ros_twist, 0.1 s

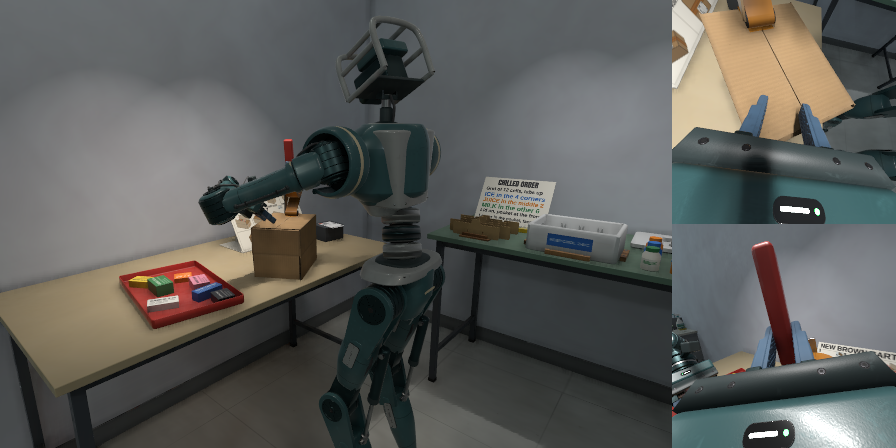R 554 -131 409, 82 49 28, 47 -87 16, 22. L 500 42 221, -6 -76 -65, -100 9 -1, 44. Base. Camera -594 1007 552, 61 -76 -24, -78 -62 0

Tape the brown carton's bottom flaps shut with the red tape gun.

right_twist: {linear: {x: -0.106, y: 0.217, z: -0.019}, angular: {x: -0.50, y: -0.24, z: -0.02}}
right_gripper: {position: 0.000}
left_twist: {linear: {x: 0.055, y: 0.071, z: -0.066}, angular: {x: -0.45, y: 0.01, z: 0.10}}
left_gripper: {position: 0.004}
cmd_vel: {linear: {x: 0.000, y: 0.000}, angular: {z: 0.00}}
